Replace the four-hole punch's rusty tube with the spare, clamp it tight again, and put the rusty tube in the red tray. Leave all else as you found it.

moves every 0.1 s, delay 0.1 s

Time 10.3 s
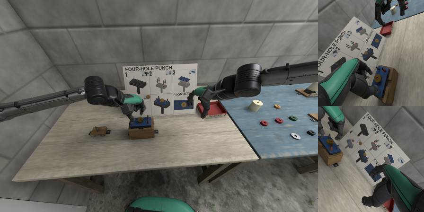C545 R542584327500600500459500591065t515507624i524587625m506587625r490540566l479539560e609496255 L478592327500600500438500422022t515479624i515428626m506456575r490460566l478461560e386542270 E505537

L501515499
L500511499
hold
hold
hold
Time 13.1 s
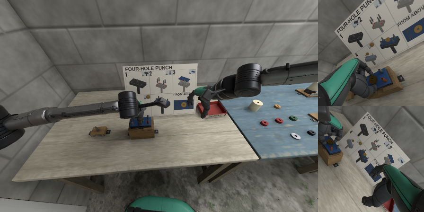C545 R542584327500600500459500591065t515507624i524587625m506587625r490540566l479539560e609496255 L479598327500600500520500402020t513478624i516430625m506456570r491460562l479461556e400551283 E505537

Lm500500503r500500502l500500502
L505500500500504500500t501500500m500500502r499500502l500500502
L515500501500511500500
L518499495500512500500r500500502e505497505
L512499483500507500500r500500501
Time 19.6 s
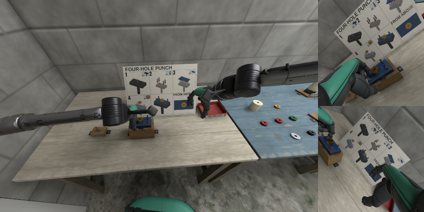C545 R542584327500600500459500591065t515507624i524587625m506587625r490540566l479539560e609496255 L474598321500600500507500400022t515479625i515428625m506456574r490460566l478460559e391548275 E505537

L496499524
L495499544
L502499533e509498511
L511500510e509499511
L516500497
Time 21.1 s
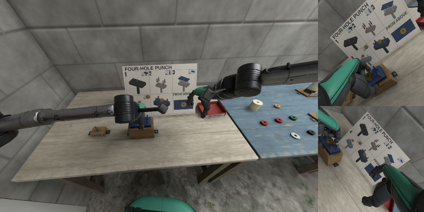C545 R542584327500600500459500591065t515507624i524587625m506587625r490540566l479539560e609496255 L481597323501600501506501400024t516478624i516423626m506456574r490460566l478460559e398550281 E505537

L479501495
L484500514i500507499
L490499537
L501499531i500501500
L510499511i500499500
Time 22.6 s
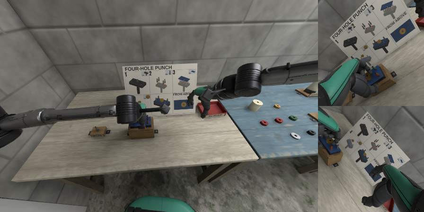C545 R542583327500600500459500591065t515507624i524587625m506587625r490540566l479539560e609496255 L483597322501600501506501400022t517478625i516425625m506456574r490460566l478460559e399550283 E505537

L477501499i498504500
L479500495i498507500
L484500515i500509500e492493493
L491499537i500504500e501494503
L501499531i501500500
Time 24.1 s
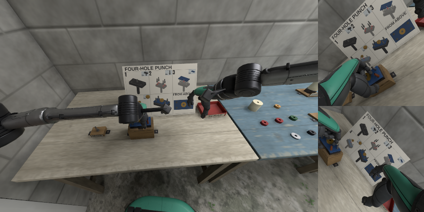C545 R542584327500600500459500591065t515507624i524587625m506587625r490540566l479539560e609496255 L484597322500600501506501400022t519478625i515427626m506456574r490460566l478460559e400550283 E505537

L480500505
L477501499
L479500495i499507499
L484500514i500508499
L491499537i500504499
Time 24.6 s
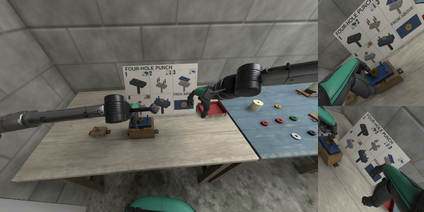C545 R542583327500600500459500591065t515507624i524587625m506587625r490540566l479539560e609496255 L475597323500600500506500400022t515479625i515427625m506456574r490460566l478460559e393548277 E505537

L501500531i499500500
L510500511i500499500
L515499498
L518499495i500499500e512500512
L520499499t507500500
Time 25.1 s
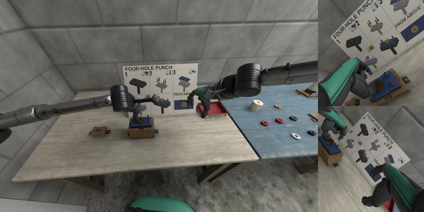C545 R542583327500600500459500591065t515507624i524587625m506587625r490540566l479539560e609496255 L477597332500600500507500400022t507479624i515428625m506456574r490460566l478460559e396548280 E505537

L522498502t512500500
L520499484t516494500
L513499465t514488500
L501501470t503494500
L490500489t497499500
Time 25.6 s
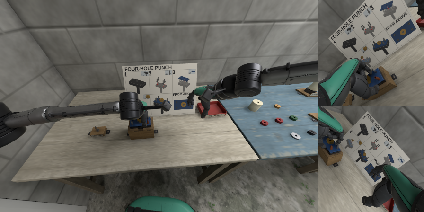C545 R542584327500600500459500591065t515507624i524587625m506587625r490540566l479539560e609496254 L484597322500600500506500400022t520479624i515427625m506456574r490460566l478460559e400550284 E505537

L484500501
L480500504t497502500
L477500499i498504500
L479500495i499507499
L484500514i500509499e492493493
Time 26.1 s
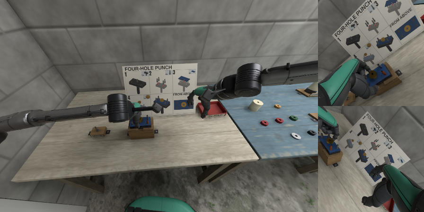C545 R542584327500600500459500591065t515507624i524587625m506587625r490540566l479539560e609496254 L476597322500600500506500400025t516479624i514423626m506456574r490460566l478460559e394549278 E505537

L491499537i500504499e501494503
L501499531i500500501
L510500511
L515500498i500499500
L518499495
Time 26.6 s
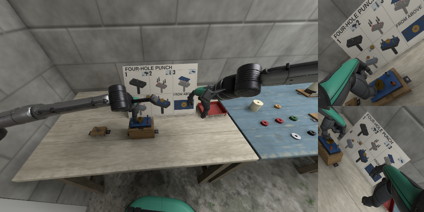C545 R542584327500600500459500591065t515507624i524587625m506587625r490540566l479539560e609496254 L476597332500600500507500400023t511480624i515428626m506456574r490460566l478460559e395547279 E505537

L520499500t506499501
L521499502t511497501
L519499484t514492501
L512500465t510487500e503502502
L500500470t502496500
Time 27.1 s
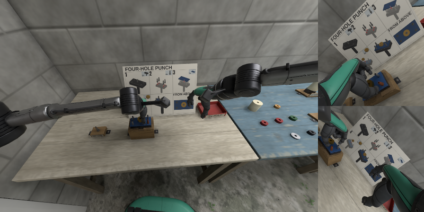C545 R542584327500600500459500591065t515507624i524587625m506587625r490540566l479539560e609496254 L484597327500600500506500400023t518480625i515427625m506456574r490460566l478460559e401550284 E505537

L489499489t497500500
L484500501t496502500
L481501504
L478501498
L479500491i500508500
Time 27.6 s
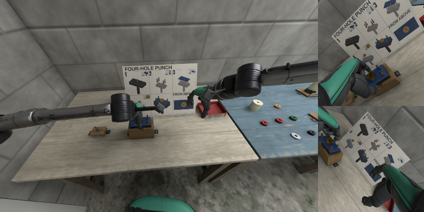C545 R542584327500600500459500591065t515507624i524587625m506587625r490540566l479539560e609496254 L478597323500600501507501400025t516479625i515422626m506456574r490460566l478460559e396548280 E505537

L487499491i500508500
L495499496i500503500
Li500499500
hold
L500500501
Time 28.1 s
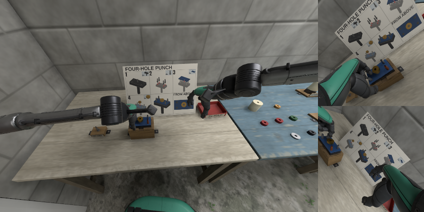C545 R542583327500600500459500591065t515507624i524587625m506587625r490540566l479539560e609496255 L474597321500600500507500400022t515479625i515428626m506456574r490460566l478460559e391547275 E505537

hold
L500499507
L499500519
L503500521500502500500
L510501512500506500500
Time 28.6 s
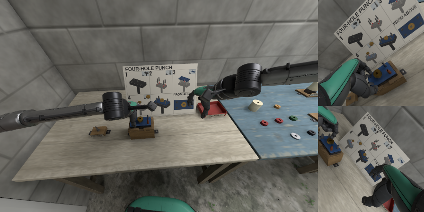C545 R542583327500600500459500591065t515507624i524587625m506587625r490540566l479539560e609496255 L474597326500600500506500400022t515479625i515427626m506456574r490460566l478460559e392547276 E505537

L513501502500509500500
L512500498500511500500
L508499498501509500500
hold
hold
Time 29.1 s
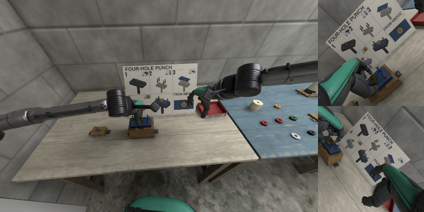C545 R542583327500600500459500591065t515507624i524587625m506587625r490540566l479539560e609496255 L479597327500600501491501400022t515479625i515427626m506456574r490460566l478460559e394548278 E505537

L500500500
hold
L501500499500501500500
L501500499500502500500
Lt500494500i500506500
L500500500499501500500
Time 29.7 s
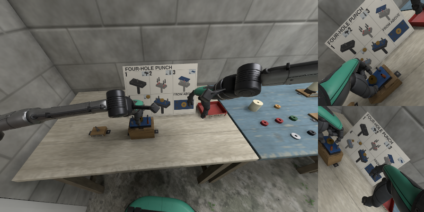C545 R542583327500600500459500591065t515507624i524587625m506587625r490540566l479539560e609496255 L479597327500600501489501401022t515479625i515428626m506456574r490460566l478460559e394548278 E505537

Lt500494500i500506500
L500499500t499495500i500506500
Lt500499499i500503499
Lt500492498i501509498m500500499r500500499l501500499
Lt501485495i502515495m500500497r500500497l501500497
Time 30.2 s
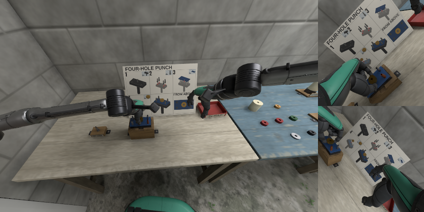C545 R542583327500600500459500591065t515507624i524587625m506587625r490540566l479539560e609496255 L479597327500600500489500401014t515474625i515434626m506456574r490460566l478460559e394548278 E505537

Lt502480494i503519494
L500498499m500500497r500500497l501500497
L500495499m500500497r500500497e500495501
L500493500m500500497l500500498
L500492500m500500497r500500497l500500498
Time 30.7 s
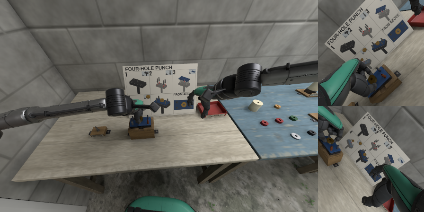C545 R542583327500600500459500591065t515507624i524587625m506587625r490540566l479539560e609496255 L479596327500600500489500401011t514472624i515435625m507456569r490460561l479460555e394547278 E505537

L500494500
Lm500500497r500499497l500499498
hold
Lt503481495m500500497r500499498l500499498
hold
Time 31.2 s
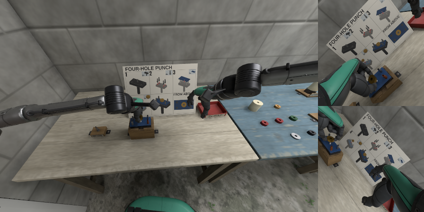C545 R542584327500600500459500591065t515507624i524587625m506587625r490540566l479539560e609496255 L479594327500600500489500401011t514472624i515435625m507456565r490459558l478459552e394546278 E505537

L500495499
L499487499m500499499r500499499l500499499
L490483498501502500500
L474486495500507500500
L460492493500511500500r499498499
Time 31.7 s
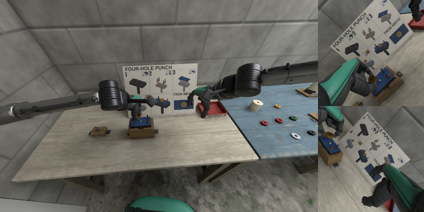C545 R542584327500600500459500591065t515507624i524587625m506587625r490540566l479539560e609496254 L476590326500600501486501401012t515472624i515435625m507455563r490458556l478458551e392544277 E505537

L451496491500513499500
L449501490500514499500
L450507491500516500500
L459518493500515500500
L472530496500512500500
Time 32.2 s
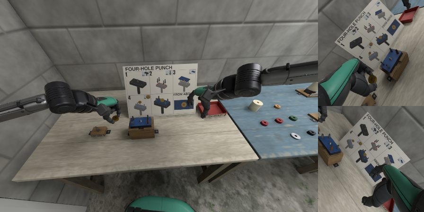C545 R542583327500600500459500591065t515507624i524587625m506587625r490540566l479539560e609496255 L451591322500600501462501408012t515472624i515435625m507455563r490457555l478458551e376536249 E505537

L485540498499510500500
L494544499500509500500
L499544500500508500500
L500542499500508500500
L500536499500507500500
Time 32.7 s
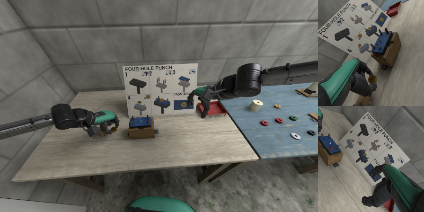C545 R542584327500600500459500591065t515507624i524587625m506587625r490540566l479539560e609496255 L446612321500600500446500416012t515472624i515435625m507455563r490457555l478458551e375537243 E505537

L500526500501504500500
L500518500501502500500t504482494
L500513499
L500508499
L500503500
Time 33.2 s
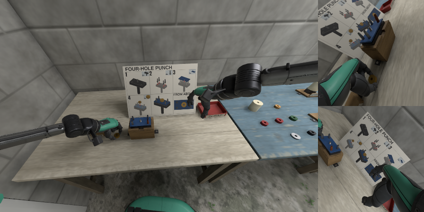C545 R542583327500600500459500591065t515507624i524587625m506587625r490540566l479539560e609496255 L446624321500600500441501419012t516472624i515435625m507455563r490457555l478458551e376541247 E505537

hold
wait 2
R501499500
R505499501
R510498501501501499500
R515496502501502498500
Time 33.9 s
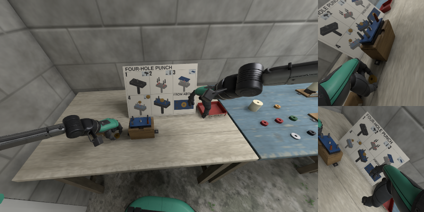C545 R543583327500600500459500591065t515507624i524587625m506587625r490540566l479539560e610496254 L446624321500600501441501419012t516472624i515435625m507455563r490457555l478458551e376541247 E505537

R520495502502502497500
R525494502502503496500e512505485
R529495500501503496500e514508483
R532494499501503496500e514509481
R534495498501503496500e515510478
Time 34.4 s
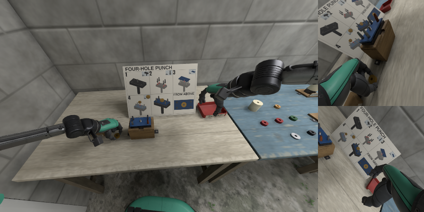C545 R556581328506600503464500593065t515507624i524587625m506587625r490540566l479539560e615499247 L446624321500600501441501419012t516472624i515435625m507455563r490457555l478458551e376541247 E505537

R536496495500503496500e515513477
R536497493499502496500e516517475
R534499490499501496500
R531502487498500497500
R527504486497498498500 Lt501482495
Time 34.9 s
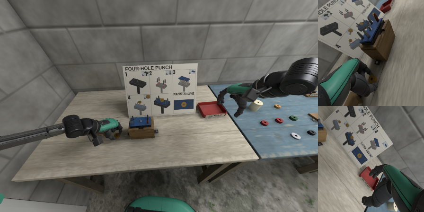C545 R575579324513599502467502594065t515507624i524587625m506587625r490540566l479539560e623507234 L446624321500600501441501419012t516472624i515435625m507455563r490457555l478458551e376541247 E505537

R521507485497496499500
R514509485498493499500
R507510486498491499500
R500512488499489500500
R493514490499488502500e501556492
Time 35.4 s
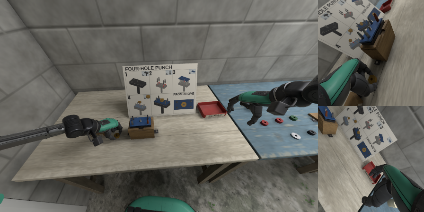C545 R583583316514599500456506590065t515507624i524587625m506587625r490540566l479539560e629525222 L446624321500600501441501419012t515472624i515435625m507455563r490457555l478458551e376541247 E505537

R486516493499487503500e496552500
R479516496500486503500e492550505
R469514499501483503500e487553512
R460510501502480502500e482553520
R450505503503477502500e477550527
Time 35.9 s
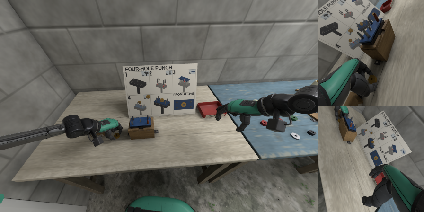C545 R571591314508600504433502574065t515507624i524587625m506587625r490540566l479539560e627555223 L446624321500600501441501419012t515472624i515435625m507455563r490457555l478458551e376541247 E505537

R442501503505474502500e472547533
R436493503508472501500e467541538
R431488500509469500500e462535542
R427480498512467499500e457526546
R425475493514466498500e453518548
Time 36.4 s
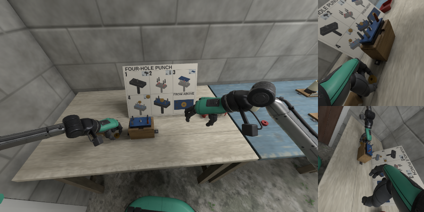C545 R538588316501598519405495530065t515507624i524587625m506587625r490540566l479539560e611578242 L446624321500600501441501419012t515472624i515436625m507455563r490457555l478458551e376541247 E505537

R425470488516465496500e450511549 Lt503481494
R427466483517465494500e447503548
R435472483511477493500e450494544
R456490491498502494500e465490532
R478506501488523496500e482491519
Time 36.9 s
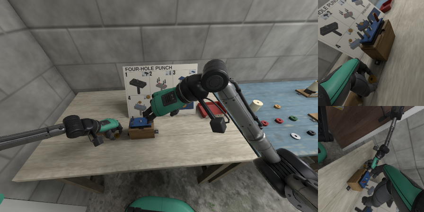C545 R501574310495591540402504479065t515507624i524587625m506587625r490540566l479539560e584582268 L446624321500600501441501419012t515472624i515435625m507455563r490457555l478458551e376541247 E505537

R490513507485533498500e491492511
R493514509486535499500e494492509
R492512509488534500500e494492508
R492511509491533500500e494492508
R493510510493532501500e495491508
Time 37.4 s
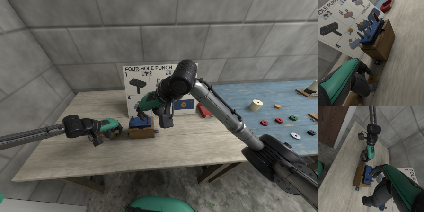C545 R496580312515598513407510535065t515507624i524587625m506587625r490540566l479539560e577577275 L446624321500600501441501419012t515472624i515435625m507455563r490457555l478458551e376541247 E505537

R494509511495530501500e495492508
R494508511497529502500e494492507
R494508511498528503500e495492506
R494507511500526503500e496492506
R495506512501525503500e495493506
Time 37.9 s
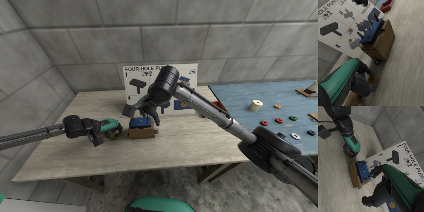C545 R492585318514599496438512578065t515507624i524587625m506587625r490540566l479539560e574572279 L446624321500600501441501419012t515472624i515435625m507455563r490457555l478458551e376541247 E505537

R496504512502523504500e495494506
R497504511502521504500e496494505
R498503510502518503500e497494504
R498503509503516503500e497494503
R498502508503514503500e498496503
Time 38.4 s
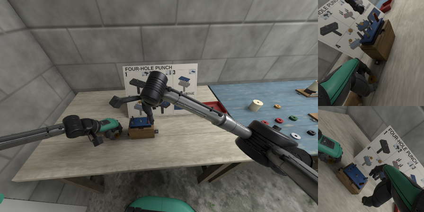C545 R490588324506600495472506596065t515507624i524587625m506587625r490540566l479539560e572569282 L446624321500600501441501419012t515472624i515435625m507455563r490457555l478458551e376541247 E505537

R499501507503512503500e498497503
R499501507503510503500e498497502
R499501506502508502500e498497502
R499500504502506502500e499498501
R500500502501504501500e499499501
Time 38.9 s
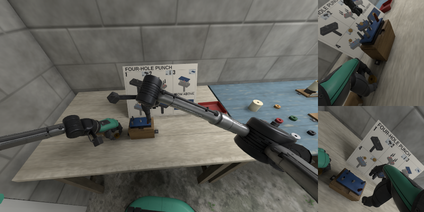C545 R489589327501600499491501600065t515507624i524587625m506587625r490540566l479539560e571567283 L446624321500600501441501419012t515472624i515435625m507455563r490457555l478458551e376541247 E505537

Lt504481495
R500500500
hold
hold
R495503499
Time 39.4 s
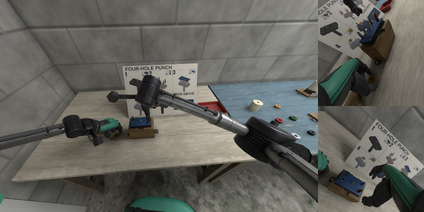C545 R489589328500600500493500600065t515507624i524587625m506587625r490540566l479539560e571566284 L446624321500600501441501419012t516472624i515435625m507455563r490457555l478458551e376541247 E505537

R488506498 Lt503480494i503519494
R481510497
R477511497501499501500
R480513498
R486514498
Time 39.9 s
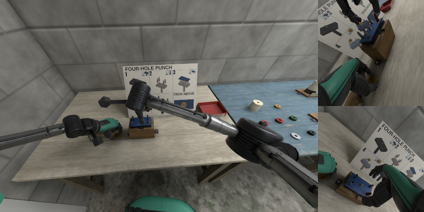C545 R481593326500600500492500600065t515507624i524587625m506587625r490540566l479539560e565568284 L446624321500600501441501419012t516472624i515435625m507455563r490457555l478458551e376541247 E505537

R492515499
R497515500
R500514500
R500512500
R500507500
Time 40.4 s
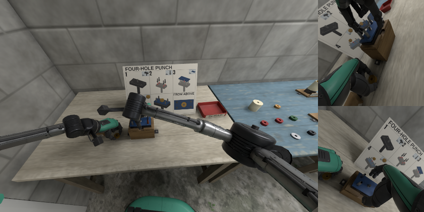C545 R478601326499600500492500600065t515507624i524587625m506587625r490540566l479539560e562571283 L446624321500600501441501419012t516472624i515435625m507455563r490457555l478458551e376541247 E505537

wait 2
Rt500503500i500497500m500497500 Lt502485496i502515496
Rt500505500i500495500m500495500 Lt501495499i501505499
R500500500i500495500m500495500 Lt500501500i500499500
Rt500504500i500495500m500495500 Lt500501500i500499500
Rt500504500i500495500m500495500 Lt500501500i500498500
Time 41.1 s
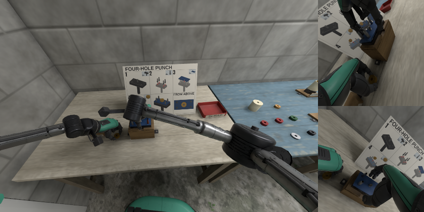C545 R478602326499600500492500600057t515511624i524583625m506583625r490540566l479539560e562571282 L446624321500600501441501419014t516473625i515434626m507455563r490457555l478458551e376541247 E505537

Rt500504500i500495500m500495500 Lt500502500i500498500
Rt500504500i500495500m500495500 Lt500506500i500494500m500500502r500501501l500501501
Rt500504500i500495500m500495500 Lt500511500i500489500m500501506r500501502
Ri500499500m500498500 Lt500511500i500488500m500502507r500502506l501502505
Rt501512498i500496499m500496498r500500497l500500498 Lt499509499i500491499m499501507r500501504l501501504
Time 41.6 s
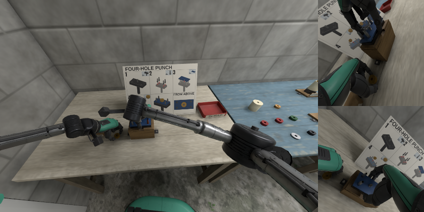C545 R478602326499600500492500600047t515514625i524576625m506577626r490540566l479539560e562571282 L446624321500600501441501419022t516479624i515428625m507456565r490458557l478459551e376541247 E505537

Rt501520497i499492499m500492498 Li500494499m499500505r500501506l501501506
Rt501520496i499491498m500491497r500500497l500500497 Li500497500r500501505
Rt501521496i499489498m499489497r500500497 L500500500t500492500i500505500
Rr500500497l501501498 Lt501483499i501515499m500500498r500500499l500500499
Rr500500497l501501498 Lt502477497i502522497m500500497r500500497l501500497
